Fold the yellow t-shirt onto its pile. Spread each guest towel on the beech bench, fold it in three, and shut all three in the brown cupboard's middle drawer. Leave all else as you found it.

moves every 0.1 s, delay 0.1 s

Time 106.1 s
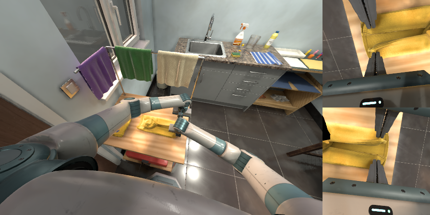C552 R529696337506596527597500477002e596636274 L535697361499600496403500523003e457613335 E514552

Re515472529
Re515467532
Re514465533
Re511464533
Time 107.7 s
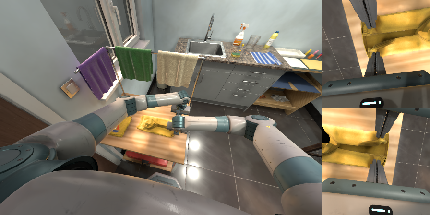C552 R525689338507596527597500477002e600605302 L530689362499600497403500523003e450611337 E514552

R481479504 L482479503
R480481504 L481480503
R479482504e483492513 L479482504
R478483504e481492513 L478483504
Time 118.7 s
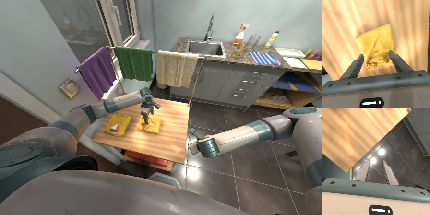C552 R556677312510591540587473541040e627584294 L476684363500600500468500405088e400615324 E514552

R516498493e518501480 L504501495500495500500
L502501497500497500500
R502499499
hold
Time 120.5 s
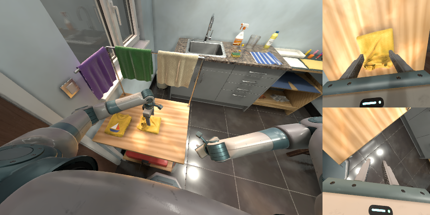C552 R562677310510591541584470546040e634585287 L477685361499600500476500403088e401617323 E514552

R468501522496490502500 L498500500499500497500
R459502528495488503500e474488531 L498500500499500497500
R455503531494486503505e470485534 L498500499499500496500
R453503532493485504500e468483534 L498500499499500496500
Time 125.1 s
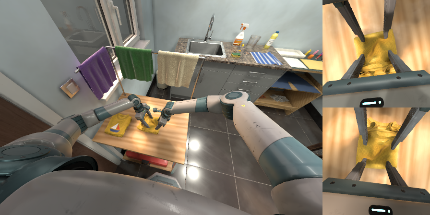C552 R490699357467594508523500597069e576588319 L475697361533594492476500403082e389620312 E514552

hold
R500501499
R501498499 L500499499500500500497
R501498499
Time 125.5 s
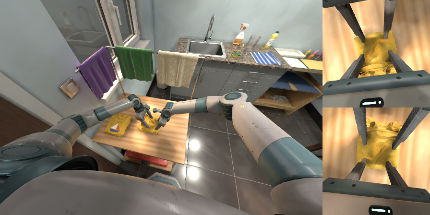C552 R490700357467594508523500597069e575589318 L476697361533594492476500403085e389620312 E514552

hold
hold
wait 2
R500502499 L500500499500499501503
R500504499
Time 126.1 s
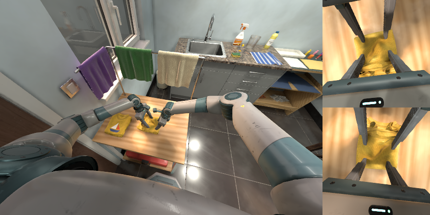C552 R490699357467594508523500597069e575589318 L475697361534594491476500403082e389620312 E514552

R500505499 L498501499501499501497
R500504499 L496501499
L493502500
R500501498 L491501501500500501500
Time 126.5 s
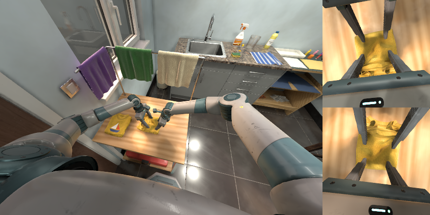C552 R490701357467594508523500597069e574590318 L474698361533594492477500403082e388620311 E514552

L488501502500500502500
L486500502
R500500498499500501500 L486500503501500503503
L486500503501500503500
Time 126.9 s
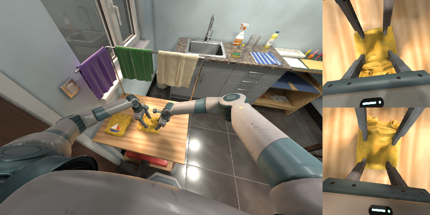C552 R490701357467594508523499597069e574590318 L471698362532595492477500403082e387619311 E514552

L486500502501500504500
R501499499500500500500 L486500502501500504497
L486500502501500504500
L486500502501500504500
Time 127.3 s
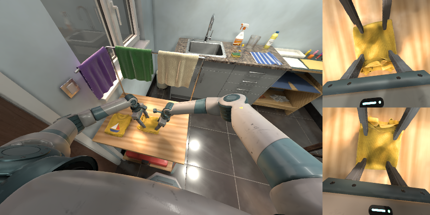C552 R490701357466594508523500597069e575591318 L467699363528596493477500403084e386618311 E514552

L486500502501500504500
L486500502501500505500
L486500503501500505500
L487500503501500505500
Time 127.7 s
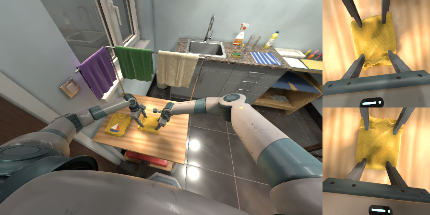C552 R490701357467594508524500597069e575591318 L462699364524597494477500403082e385617311 E514552

L486500502501500505503
L486500502502500505503
L484500502502500505497
L484500503502500505500
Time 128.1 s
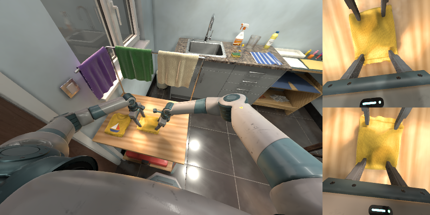C552 R490701357467594508524500597069e575590318 L457700365518598496477500403082e383616311 E514552

L483500503501500505500
L484500503501500505500
L485500503501500505500
L487500502501500505500
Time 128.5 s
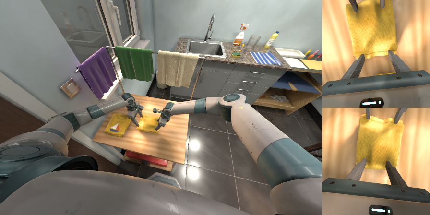C552 R490701357467594508524500597069e575590318 L452700367514599497477500403082e382615311 E514552

L490499502501500504503
L493498501501500504503
L495497501501500503500
L496495500501500503497
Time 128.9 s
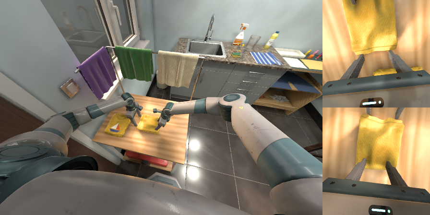C552 R490701357467594508524500597069e575590318 L448700368509600498477500403085e382614312 E514552

L497492500
L498490499501500502500
L498487499
L498485499500500502500
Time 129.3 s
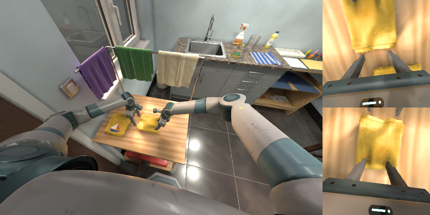C552 R490701357467594508524500597069e575590318 L447698368506600499477500403082e381613312 E514552

L498483500500500502500
L499482500500500502503
L499482499
L500483499501500501500
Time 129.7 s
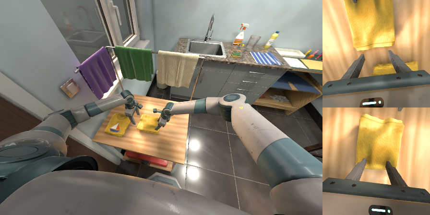C552 R490701357467594508524500597069e575590318 L447694368505600499477500403085e381611313 E514552

L500487499
L501490499500500501500
hold
hold
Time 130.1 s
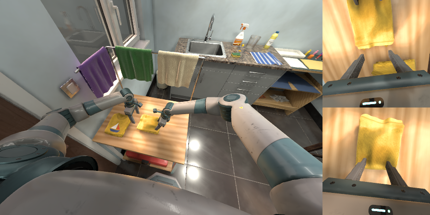C552 R490701357467594508524500597069e575590318 L446689368504600499477500403085e380609314 E514552

hold
hold
R502492498 L505498497
R505484497 L510497496501500501497
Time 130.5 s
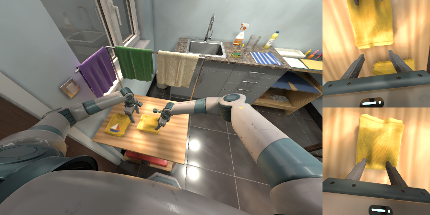C552 R490701357467594508524500597069e575590318 L446689368503600499477500403085e380609314 E514552

R509474496 L517496494501500502500
R514467494 L523496493501501503500
R521466491500500498500e523472504 L528497492
R527469488500500496497e522470504 L530498491501500502500
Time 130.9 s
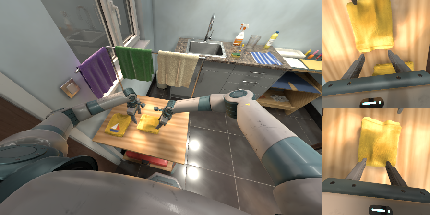C552 R494692356467594508524500597069e581584319 L453688366501600500476500403082e384611316 E514552

R535475483499500495500e525470502 L531500491
R540479479498500494500 L530502490500500501500
R547482476498499493500 L530503491
R550484473497499492495 L529504491
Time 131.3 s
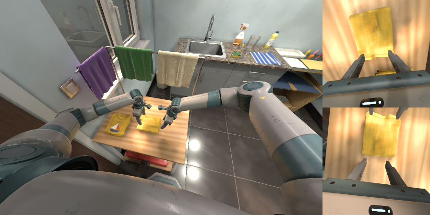C552 R505685351473596507524499597066e590574319 L462689364500600500477500403082e390615318 E514552

R553488471497500492500 L525504493
R553490471498500492500e532480491 L522505493
R552493472500500491500e531481490 L517506495
R551495473502500491500e528483490 L514507495
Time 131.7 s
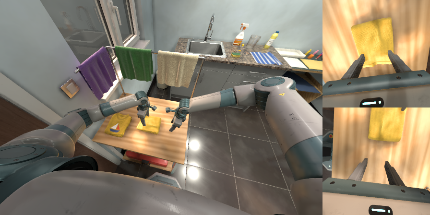C552 R519682343480598506523499597061e598569317 L468690362500600500476500403082e394617319 E514552

R550496474505501491500 L511508496
R550497475506501491500e533498483 L510509496
R549497475507501491500e539507477 L509510497
R549498475508501491500e537509476 L508511497
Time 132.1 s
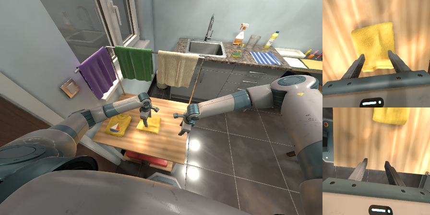C552 R537681335491599512524491597061e611565311 L472694361500600500476500403082e399619319 E514552

R549498475508501491500 L506512498
R548498475508501491500e534510474 L505513498
R544498477507501492500e533514472 L504513498
R539498479506501493500e530514473 L503512498
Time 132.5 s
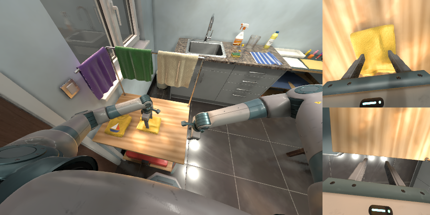C552 R550681328499598519523481595061e619568305 L474698361500600500476500403082e400621319 E514552

R531498483505501494500e522508480 L502509498501500500497
R523498488504500495500 L501507499
R514499492
hold
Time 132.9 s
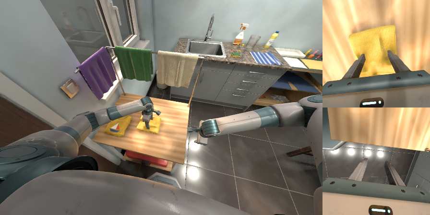C552 R560680323505597525522474594061e628571298 L474701361500600500476500403079e401623318 E514552

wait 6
L499500499
R500500500
L498500499
hold
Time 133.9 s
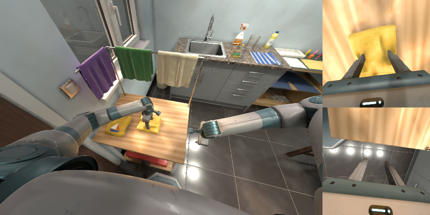C552 R561681323506597525522474594061e629571297 L474701361500600501476500403079e401623318 E514552

hold
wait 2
L500501500
L501501500
hold
